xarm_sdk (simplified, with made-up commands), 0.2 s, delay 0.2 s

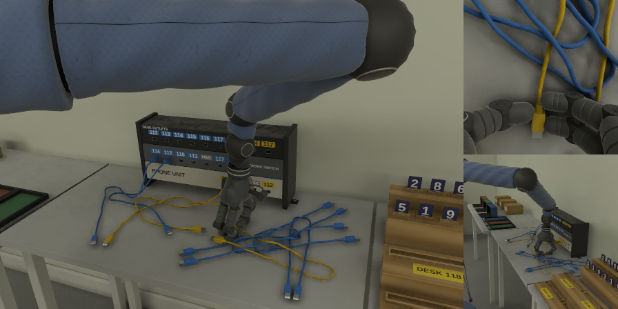R 667 -398 2, 0 8 -100, -95 30 3, 8, tips 0 -19 157, 15 8 159, -15 14 160. Base. Camera -197 -680 624, 87 29 -39, 30 -95 -4
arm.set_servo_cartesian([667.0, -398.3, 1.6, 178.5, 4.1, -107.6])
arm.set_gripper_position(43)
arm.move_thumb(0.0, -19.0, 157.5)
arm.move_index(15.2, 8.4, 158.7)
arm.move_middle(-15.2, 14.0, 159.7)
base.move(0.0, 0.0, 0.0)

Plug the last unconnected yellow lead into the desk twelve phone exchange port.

arm.set_servo_cartesian([666.9, -398.7, -0.8, 178.5, 4.3, -107.5])
arm.set_gripper_position(0)
arm.move_thumb(0.0, 2.0, 145.5)
arm.move_index(15.2, -7.6, 149.7)
arm.move_middle(-15.2, -3.0, 149.7)
base.move(0.2, -0.1, 0.0)
